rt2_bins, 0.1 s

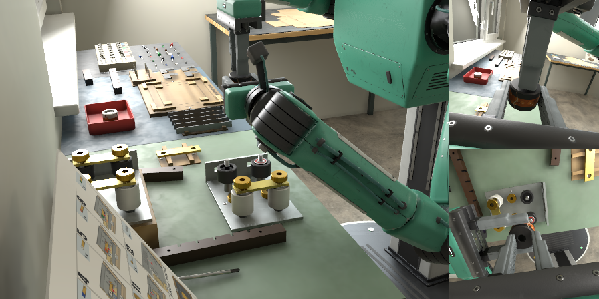R 540 153 261, -1 1 -100, -9 -100 -1, 23. L 540 155 233, -10 -100 1, -100 10 1, 39. Base. Camera 879 964 504, -32 -85 -42, -93 37 -3

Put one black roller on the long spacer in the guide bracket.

0 128 128 130 128 128 128 139 128 128 128 128 128 128 172 128 128 128
